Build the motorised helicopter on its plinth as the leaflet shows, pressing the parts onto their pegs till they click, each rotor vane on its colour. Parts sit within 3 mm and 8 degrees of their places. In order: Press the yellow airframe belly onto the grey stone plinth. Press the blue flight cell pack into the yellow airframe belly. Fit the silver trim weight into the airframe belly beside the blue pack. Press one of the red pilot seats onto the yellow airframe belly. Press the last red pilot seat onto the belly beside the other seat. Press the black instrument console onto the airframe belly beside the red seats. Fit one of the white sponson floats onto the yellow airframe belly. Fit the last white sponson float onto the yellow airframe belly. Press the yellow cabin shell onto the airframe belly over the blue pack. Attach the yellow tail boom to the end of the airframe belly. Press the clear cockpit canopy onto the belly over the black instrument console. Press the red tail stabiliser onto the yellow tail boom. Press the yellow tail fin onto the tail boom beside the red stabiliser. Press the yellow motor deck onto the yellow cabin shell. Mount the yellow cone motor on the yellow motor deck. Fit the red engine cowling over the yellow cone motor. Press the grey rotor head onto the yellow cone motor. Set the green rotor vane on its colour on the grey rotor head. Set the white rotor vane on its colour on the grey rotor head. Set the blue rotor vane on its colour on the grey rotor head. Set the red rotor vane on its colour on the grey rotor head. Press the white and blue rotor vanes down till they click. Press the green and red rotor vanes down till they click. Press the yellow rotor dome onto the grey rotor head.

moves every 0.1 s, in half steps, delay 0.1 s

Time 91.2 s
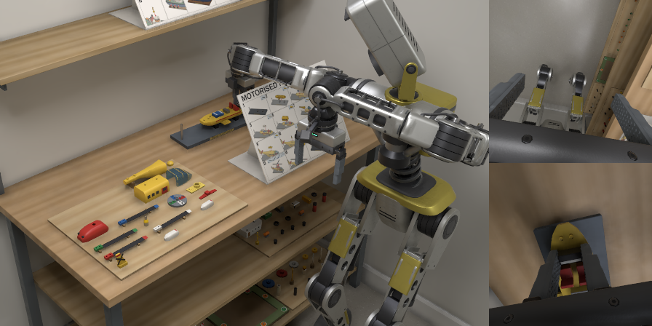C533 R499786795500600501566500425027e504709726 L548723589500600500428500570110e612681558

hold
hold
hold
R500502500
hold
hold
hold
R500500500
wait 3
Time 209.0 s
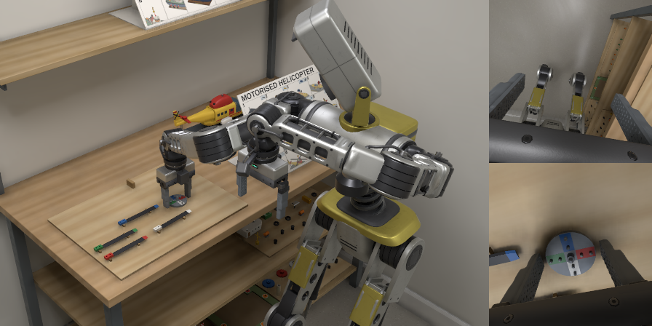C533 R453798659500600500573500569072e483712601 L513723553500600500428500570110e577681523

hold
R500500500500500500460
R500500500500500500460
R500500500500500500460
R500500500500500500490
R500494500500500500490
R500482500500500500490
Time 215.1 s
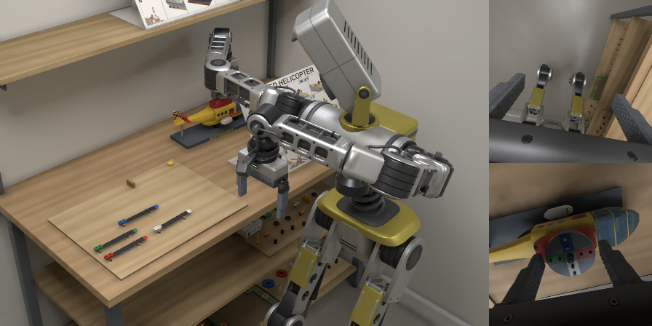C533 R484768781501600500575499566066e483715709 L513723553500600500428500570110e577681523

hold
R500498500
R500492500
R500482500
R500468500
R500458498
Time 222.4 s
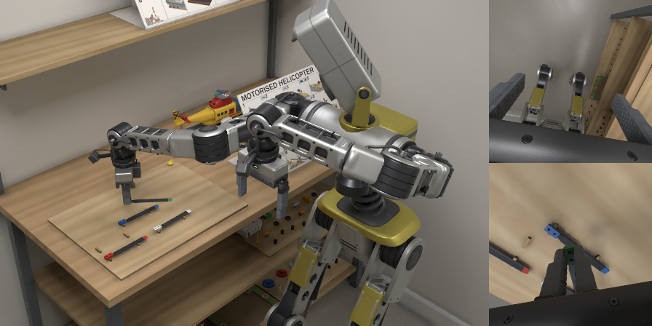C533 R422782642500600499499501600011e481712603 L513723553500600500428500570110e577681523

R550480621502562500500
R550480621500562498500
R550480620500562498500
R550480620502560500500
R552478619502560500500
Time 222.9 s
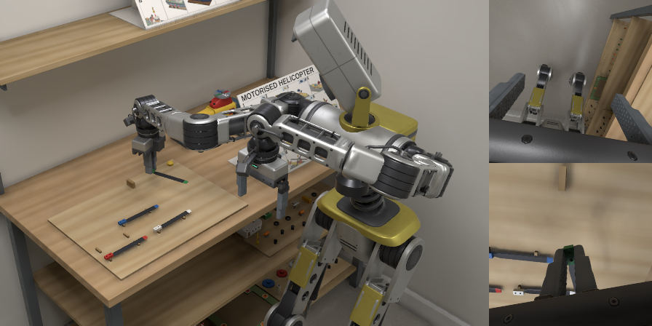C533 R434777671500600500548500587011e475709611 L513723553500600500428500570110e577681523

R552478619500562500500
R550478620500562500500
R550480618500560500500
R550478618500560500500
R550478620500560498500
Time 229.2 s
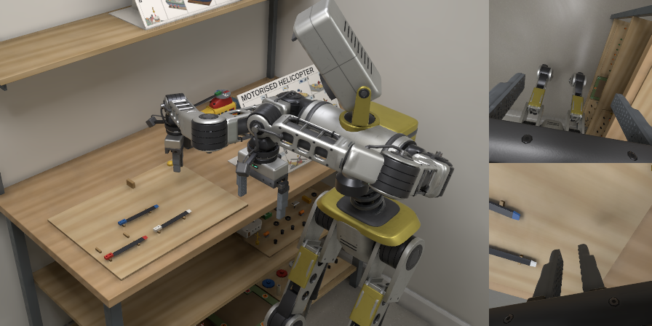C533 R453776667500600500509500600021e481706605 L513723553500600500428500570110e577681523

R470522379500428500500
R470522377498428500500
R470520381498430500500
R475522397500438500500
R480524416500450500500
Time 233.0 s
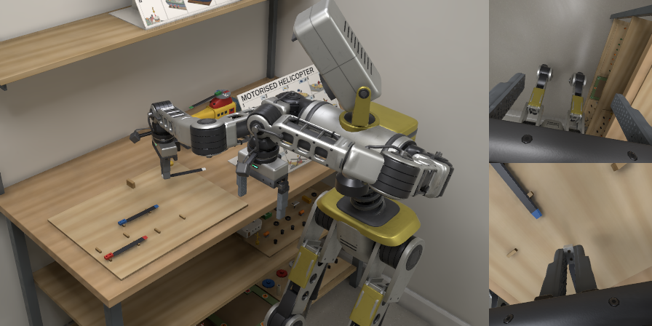C533 R445779669500600500465500594011e480709605 L513723553500600500428500570110e577681523

R522474624500536500500
R526474623502536500500
R530472621502538500500
R532472620500538500500
R536474620500538500500
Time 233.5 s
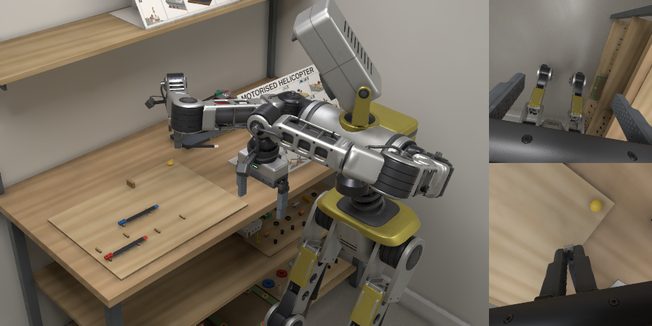C533 R452772701500600500499500600011e466707628 L513723553500600500428500570110e578681523

R540474619500538500500
R542472619502536500500
R544472619502536500500
R547472616500538500500
R551474615500538500500
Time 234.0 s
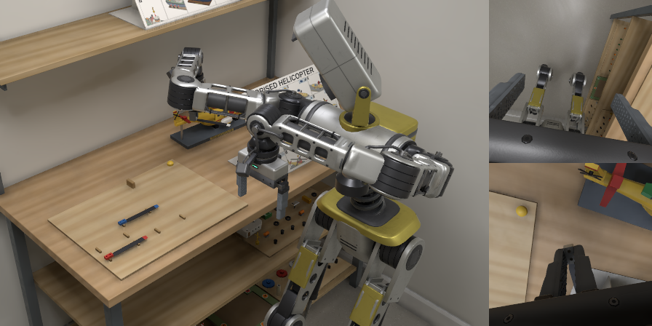C533 R463765733500600500533500594011e461705658 L513723553500600500428500570110e578681523

R555474615502538500500
R557472614502536502500
R559472614502536502500
R558480604500534500500
R551490587500530500500
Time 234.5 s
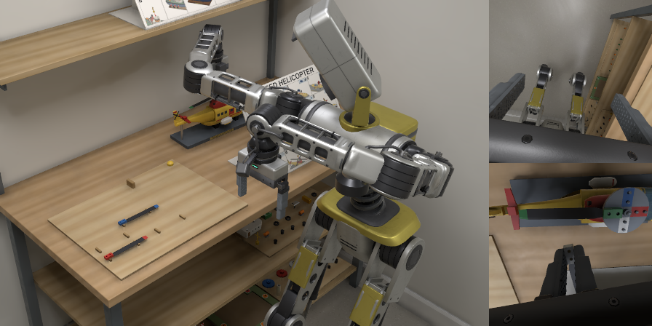C533 R480757766500600499566500576011e472709695 L513723553500600500428500570110e577681523

R541504566502522500500
R530518548502516502500
R517526530502510502500
R506528513
R500522502
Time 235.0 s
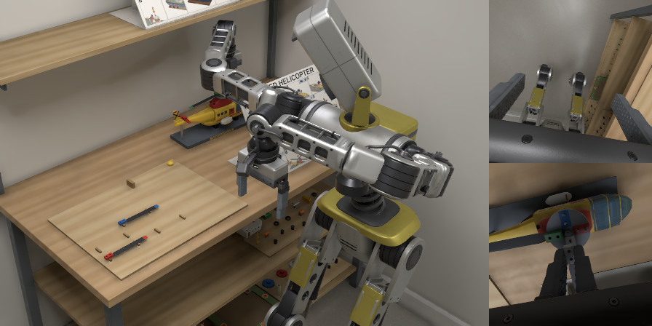C533 R487761778500600500575500566011e480713706 L513723553500600500428500570110e577681523

R498512498
hold
R500500500
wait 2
R502502500502500498500
R502504500
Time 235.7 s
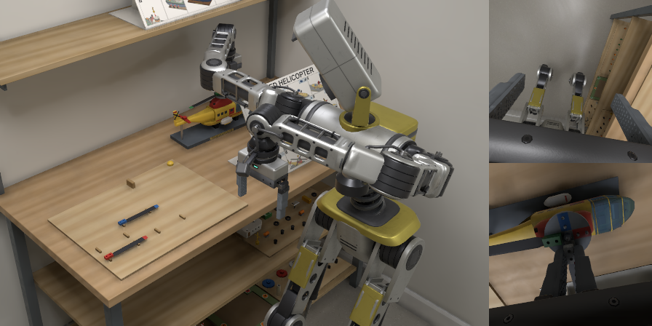C533 R487763778501600501575499566011e480713705 L513723553500600500428500570110e577681523

R500508500502500500500
R502510500
R500508500
R500506500
hold
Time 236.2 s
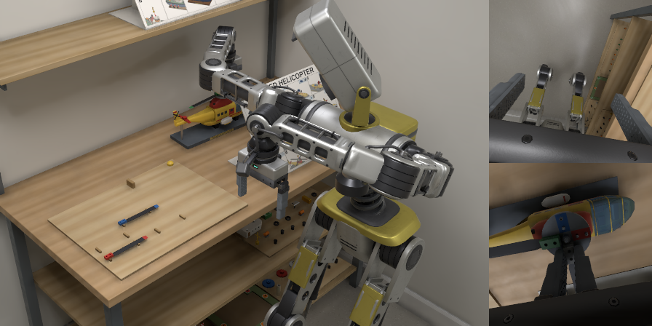C533 R487765778501600502575498566011e479713705 L513723553500600500428500570110e577681523

R500502500
hold
hold
R500500500500500500510
hold
hold
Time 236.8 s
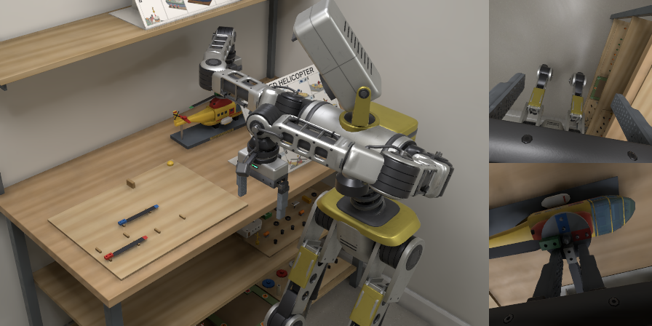C533 R487765778501600502575498566021e479713705 L513723553500600500428500570110e577681523

hold
R500498500
R500492500
R500484500
R500476500
R496472490500504500500
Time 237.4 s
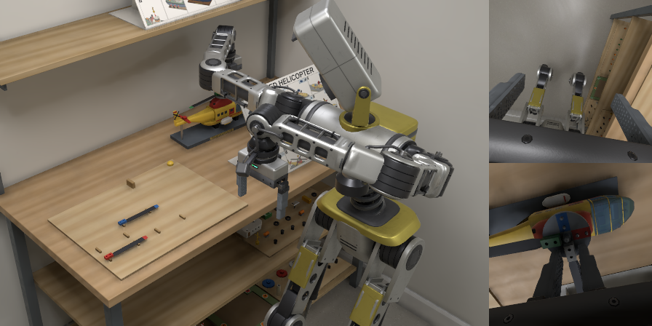C533 R487764777501600502575498566021e479713705 L513723553500600500428500570110e577681523

R488472476500508500500
R476476455500514500500
R469488434500518500500e455482436
R460502413500524500500
R451516397500530498500
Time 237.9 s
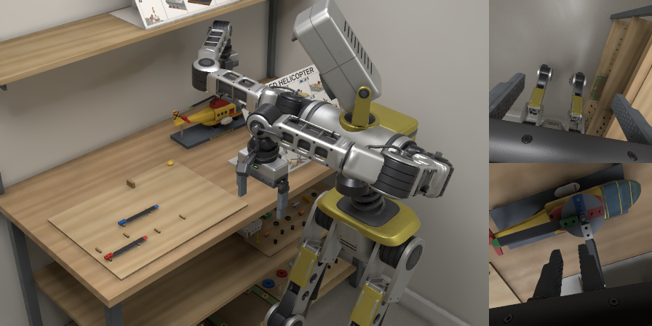C533 R483757769500600502581499559021e473710696 L513723553500600500428500570110e577681523

R445522385498534498500
R444524383498534500500
R444524383498534500500
R444524383498534500500
R444522383498534500500
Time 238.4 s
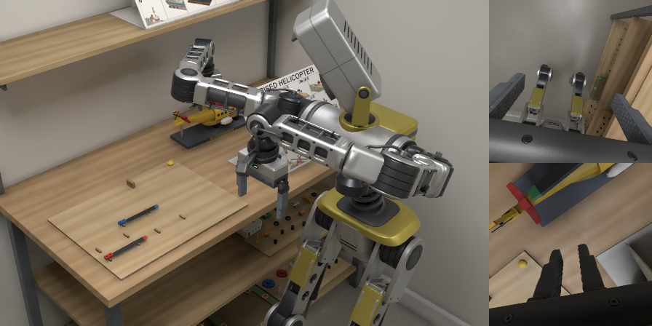C533 R467764736501600501596499529021e461705660 L513723553500600500428500570110e577681523

R445522385498534500500e500514391
R445522385500534498500
R445524385500534498500
R444522383498534500500
R445522385498536502500
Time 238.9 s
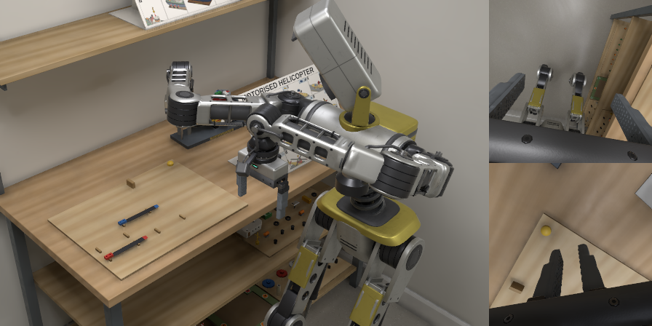C533 R452770705501600501600499498021e465708631 L513723553500600500428500570110e577681523

R445522385498536502500
R444522383498534500500
R445522385500534500500
R445522385500534500500
R443522386498534500500
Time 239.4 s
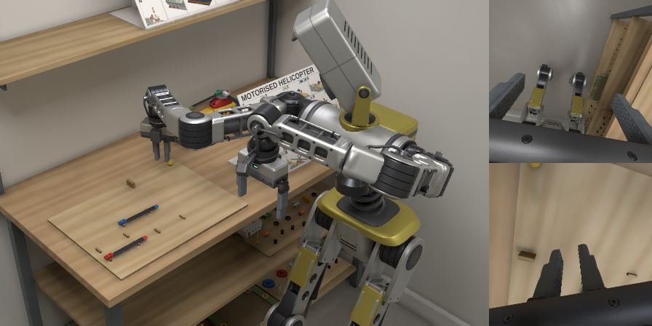C533 R439775677501600500595499470021e473711614 L513723553500600500428500570110e577681523

R444522383498536500500
R444522383500536502500
R444522383500534502500
R448522395498532500500
R455520410498528500500
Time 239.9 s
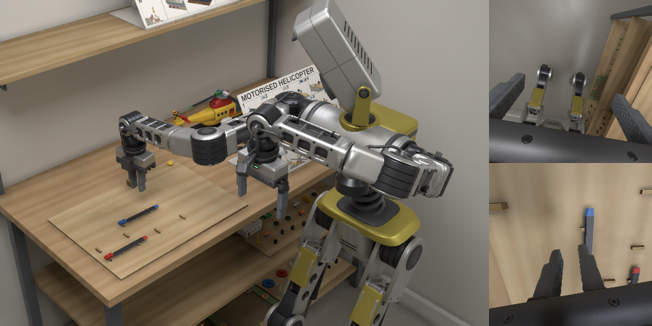C533 R424781646500600501581500442021e481716603 L513723553500600500428500570110e577681523

R467526432500522502500
R476536451500516502500
R485534470
R494518489498504500500
R498504498
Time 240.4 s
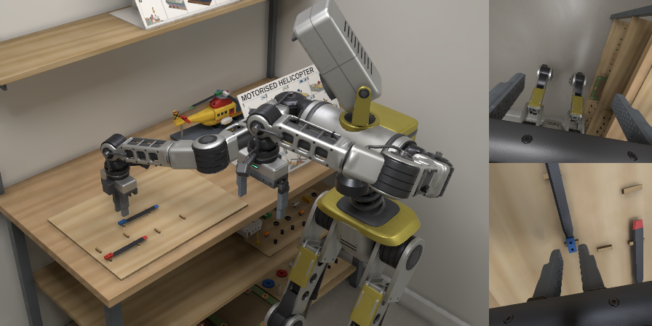C533 R416789629500600500570500428021e482721603 L513723553500600500428500570110e577681523

hold
hold
R500520502
R500536502502500500500
R502538502
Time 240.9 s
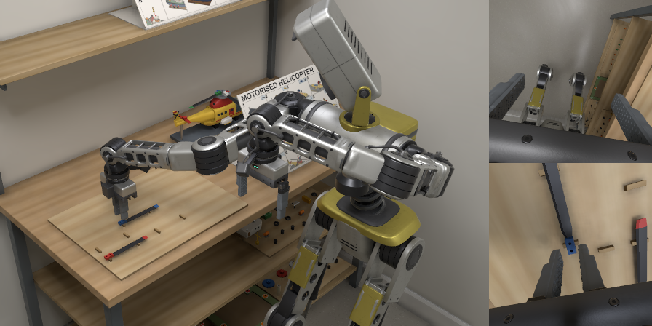C533 R416793629500600500569500428021e481723603 L513723553500600500428500570110e577681523

R500526500
R500514500
hold
R500500500
hold
R500500500500500500479
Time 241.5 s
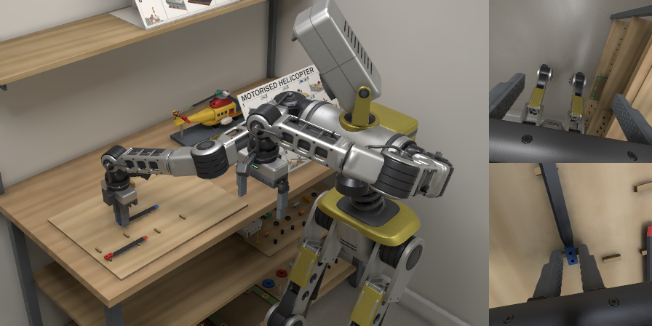C533 R416797630500600501569500428021e481725604 L513723553500600500428500570110e577681523

hold
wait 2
R500498500
R500488500
R502476502
R509462517500494500500
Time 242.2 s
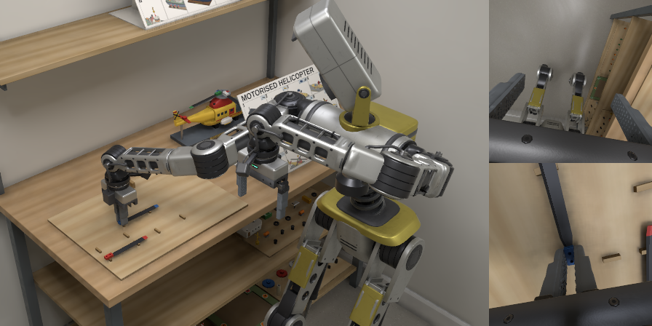C533 R416796629500600501569500428011e481724604 L513723553500600500428500570110e577681523

R516454538500490500500
R524452561500484500500
R533456580500478500500
R540456599500472500500
R547456614500468500500
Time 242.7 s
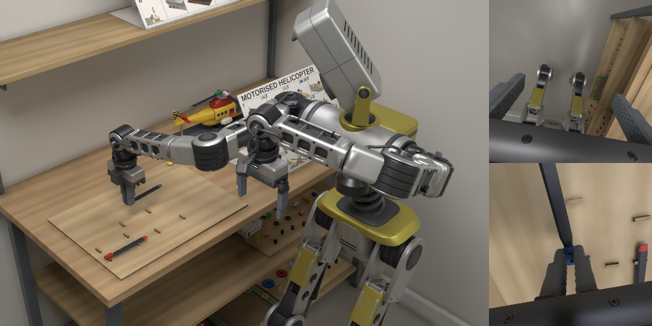C533 R421785641500600500577500436011e481718603 L513723553500600500428500570110e577681523

R550456621500466498500
R550458621502466498500
R550458621502464500500
R550456621500464500500
R550456621500466500500
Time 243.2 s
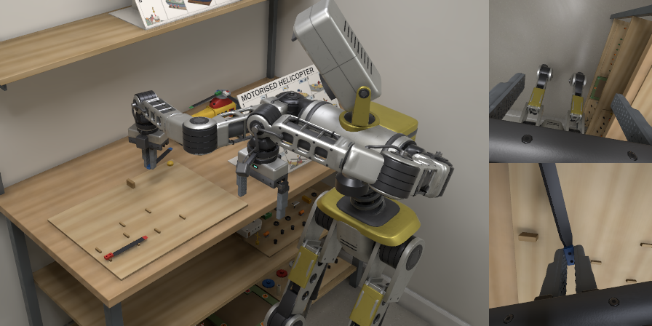C533 R434773673500600500593500463011e474711613 L513723553500600500428500570110e577681523

R550458621502466500500
R550458620502464500500
R550458620500464498500
R548472622500466500500
R548486622500466500500
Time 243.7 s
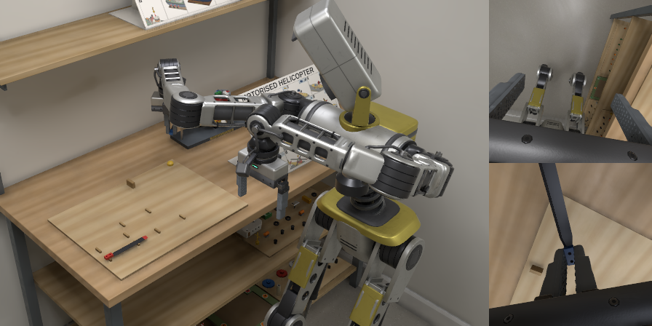C533 R447761705500600500600500494011e464704635 L513723553500600500428500570110e577681523

R550494621502466500500
R550494621502466500500
R550494621502466502500
R550494621500464502500
R550492620500464500500
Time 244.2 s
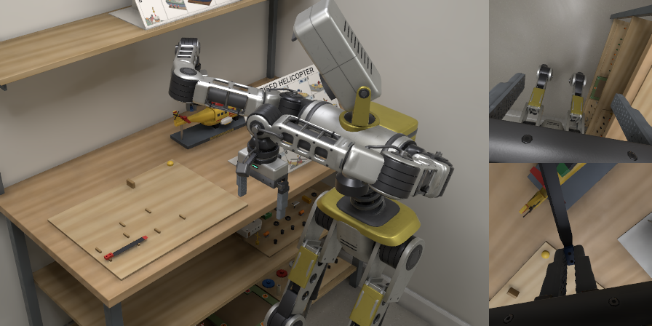C533 R462759741500600500596500528011e464701672 L513723553500600500428500570110e577681523

R548492622502466500500
R546492622502466502500
R546492620502468502500
R541496605502472502500
R534502586502476502500
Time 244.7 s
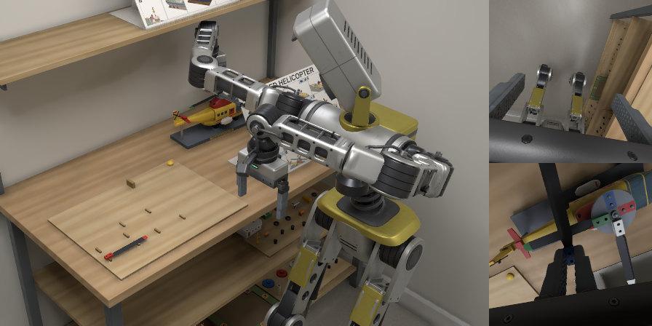C533 R474757770500600500584500554011e474707698 L513723553500600500428500570110e577681523

R522512561500482502500
R515522542500488502500
R506526521500494502500
R499524508
R496516501
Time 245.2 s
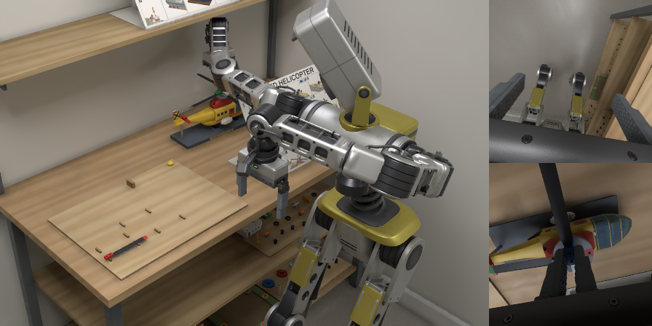C533 R481761785500600499575500566011e489717714 L513723553500600500428500570110e577681523

hold
hold
hold
R500502500504498499500
R502504500506498499500
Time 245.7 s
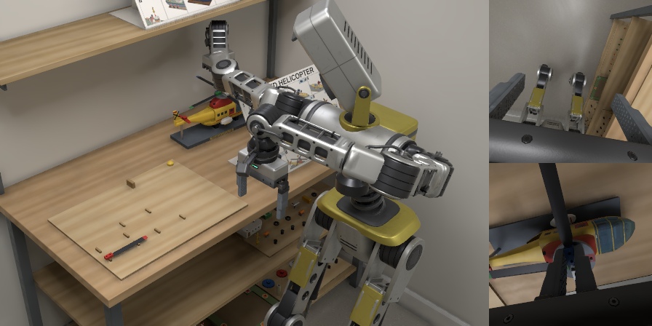C533 R480763785500600500575500566011e489718714 L513723553500600500428500570110e577681523

R500508498
R500508500
R500508500
R502508500
hold
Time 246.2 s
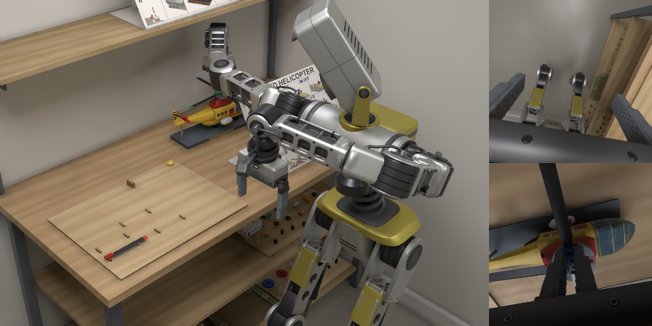C533 R480765785500600502575498566011e486717712 L513723553500600500428500570110e577681523

hold
hold
R500500500500500500510
hold
hold
hold
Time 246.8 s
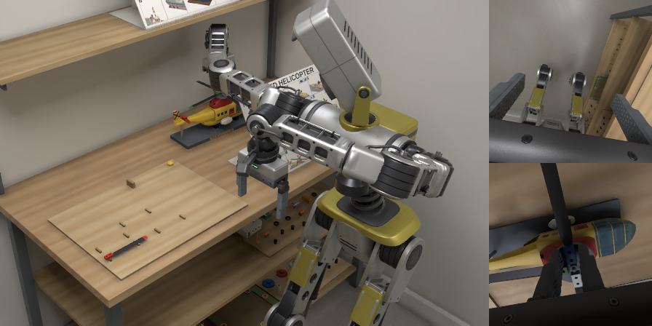C533 R480765785500600502575498566021e486717712 L513723553500600500428500570110e577681523

R500496500
R500490500
R500482500
R500474500
R496468490500502500500
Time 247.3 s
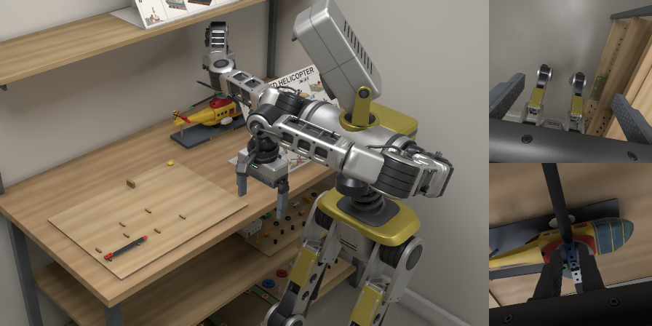C533 R480763785500600502575498566021e487716712 L513723553500600500428500570110e577681523

R490468473500506500500
R480476453500510502500
R477488433500516500500
R471498411500520500500
R462504391498524498500e438450391
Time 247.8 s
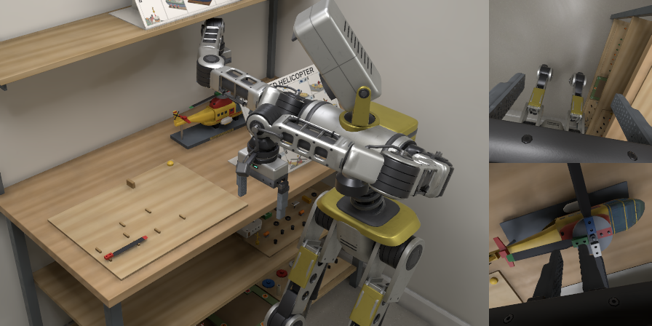C533 R476757773499600503581499559021e478709702 L513723553500600500428500570110e577681523

R458510379498526498500
R458516377498526498500
R460520377498528498500
R460520377500528498500
R458520377500528500500
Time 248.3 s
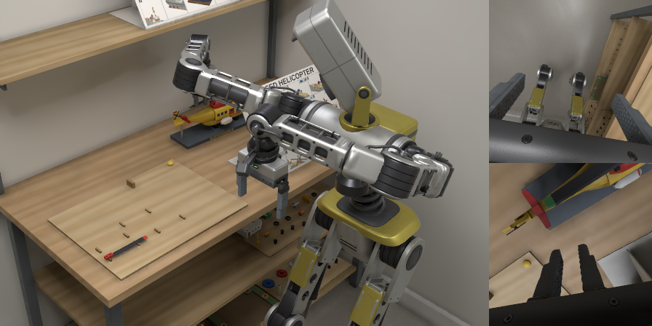C533 R464761739500600502593499536021e463698665 L513723553500600500428500570110e577681523

R456522378498528500500
R456522380498528498500
R458520381498526498500
R458520379498526500500
R458520379498526500500
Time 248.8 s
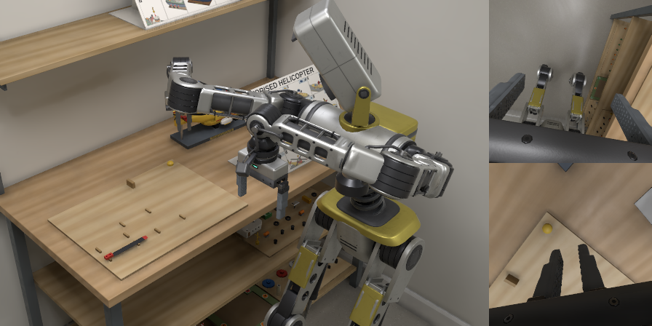C533 R453767706501600501599499511021e465699635 L513723553500600500428500570110e577681523

R458520379500528500500
R458520379500528500500
R456518380498528500500
R458518381498526500500
R458520379498526500500
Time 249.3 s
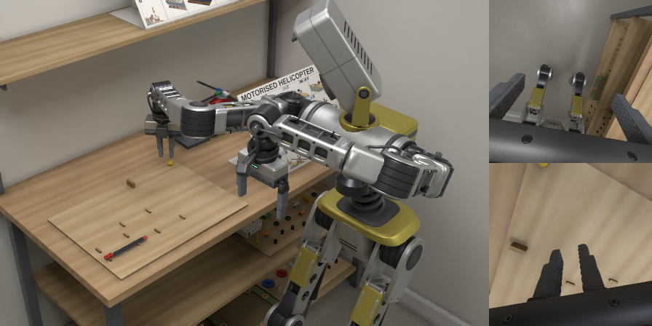C533 R442772674501600501599499486021e476704611 L513723553500600500428500570110e577681523

R458520379498528500500
R458518379498528500500
R456518380500528502500
R456518380500528502500
R458518381498528500500
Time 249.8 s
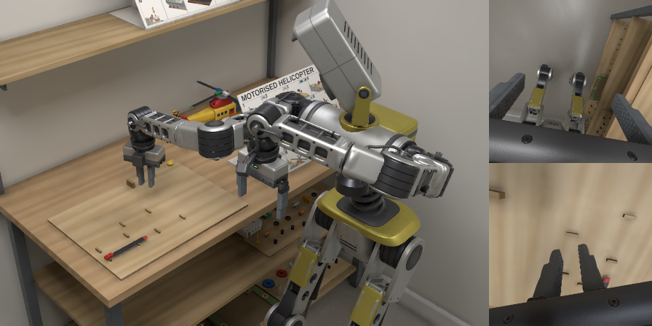C533 R431776645500600501593500465021e485708600 L513723553500600500428500570110e577681523

R458518381498528500500
R456520380498528500500
R456518380498528502500
R458518379500528502500
R462518389500524502500
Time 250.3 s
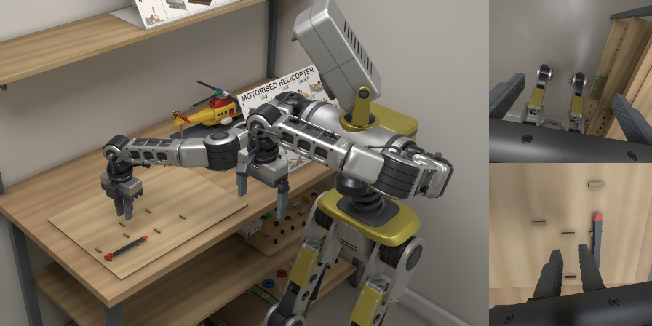C533 R420781613500600501582500442021e489714596 L513723553500600500428500570110e577681523

R464518407498522500500
R470522430498518500500
R480532451498512502500
R487532472498508502500
hold
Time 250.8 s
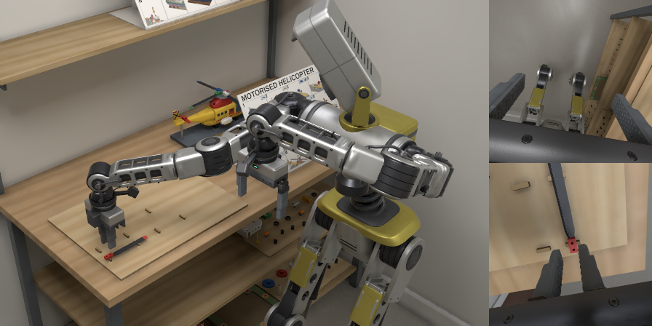C533 R413788592500600501572500430021e484720601 L513723553500600500428500570110e577681523

R496502499
hold
R498500500
hold
R500512502
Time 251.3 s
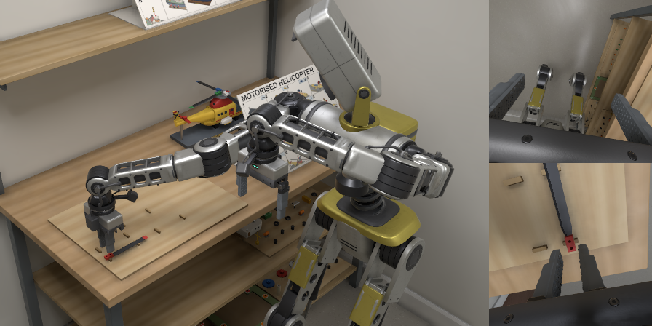C533 R412789591500600500571500429021e483722602 L513723553500600500428500570110e577681523

R502530502
R502540502
R500534502
R500520502
R500508500
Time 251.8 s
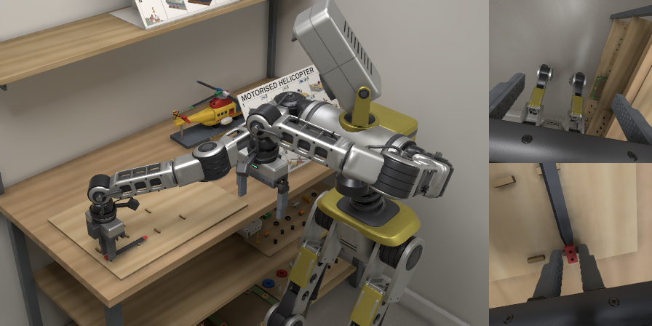C533 R413797592500600500571500429021e482726603 L513723553500600500428500570110e577681523

hold
hold
hold
R500500502500500500479
hold
hold
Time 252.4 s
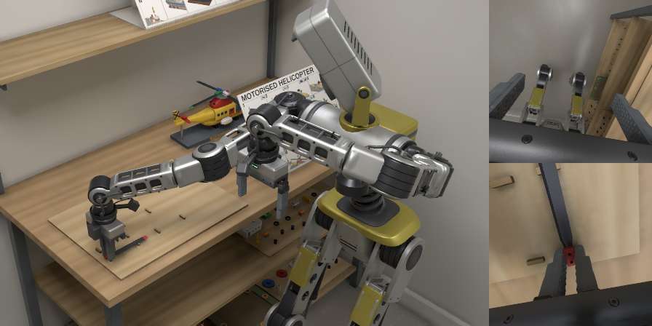C533 R413797592500600500571500429011e482726603 L513723553500600500428500570110e577681523

hold
R500494498
R500482498
R504468510
R510458527
R518460548
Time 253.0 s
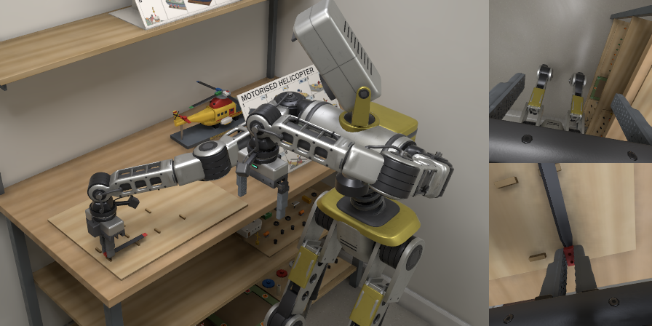C533 R413794592500600500571500429011e483724602 L513723553500600500428500570110e577681523

R525468569
R535476590
R542478607502502500500e520470485 Le500500500
R545476616
R548476620
